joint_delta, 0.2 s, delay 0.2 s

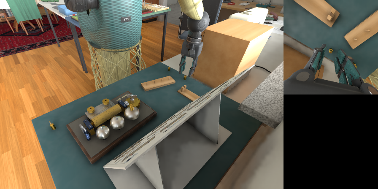R joints 133 -11 38 108 -38 -34 129, 588 157 57, 0 -1 -100, -87 -49 1, 36. Torso joints 577. Base. Camera 1069 -358 470, -67 35 -65, 47 88 -1

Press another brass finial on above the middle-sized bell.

R498498498500499503500500 B500500500
